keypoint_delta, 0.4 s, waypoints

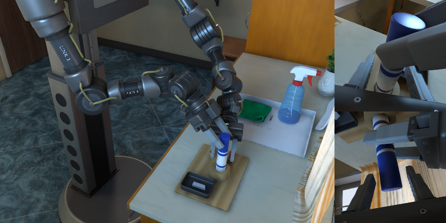R 178 661 793, 60 70 -37, 53 0 85, 52. L 179 724 786, -21 36 -91, -97 0 22, 52. Base. Camera 827, 0 57 82, 100 0 0

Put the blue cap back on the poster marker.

R494494503502499503497500496 L502496507499501501499501501
